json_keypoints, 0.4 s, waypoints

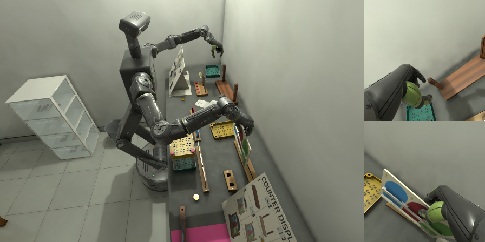R 530 -457 223, 2 0 -100, 100 3 2, 0, tips 16 39 125, 22 54 126, 4 53 125, -12 51 122, -27 50 109. L 594 314 272, 1 -2 -100, -100 6 -1, 22, tips 15 -21 125, 15 -73 125, 6 -44 74, -10 -40 66, -21 -39 60. Base. Camera 213 -1057 925, 2 72 -69, 99 -11 -8
{"right": {"points": [527.9, -456.1, 343.0, 519.9, -456.8, 222.9, 539.9, -456.2, 223.2], "thumb": [15.9, 39.2, 124.6], "index": [21.6, 54.4, 125.5], "middle": [4.2, 52.6, 125.4], "ring": [-12.0, 50.9, 121.7], "little": [-27.5, 50.4, 108.8]}, "left": {"points": [593.1, 316.1, 392.2, 573.3, 315.6, 272.0, 615.5, 313.0, 272.5], "thumb": [14.9, -20.9, 124.5], "index": [15.2, -72.5, 125.4], "middle": [6.5, -43.8, 73.9], "ring": [-10.1, -40.0, 65.9], "little": [-21.2, -39.3, 59.6]}, "base": [0.0, 0.0, 0.000]}

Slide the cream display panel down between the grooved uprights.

{"right": {"points": [496.0, -398.4, 394.0, 486.6, -399.2, 274.0, 506.5, -397.5, 274.1], "thumb": [16.1, 52.1, 120.1], "index": [20.8, 46.6, 122.6], "middle": [3.9, 48.4, 123.9], "ring": [-11.9, 50.0, 121.4], "little": [-27.9, 50.6, 109.3]}, "left": {"points": [592.4, 316.9, 392.1, 573.5, 315.5, 271.8, 615.5, 313.5, 272.5], "thumb": [15.2, -20.2, 124.6], "index": [15.2, -72.2, 125.4], "middle": [6.5, -43.9, 74.1], "ring": [-10.2, -40.3, 65.2], "little": [-21.6, -39.2, 59.0]}, "base": [0.1, -1.0, 0.001]}
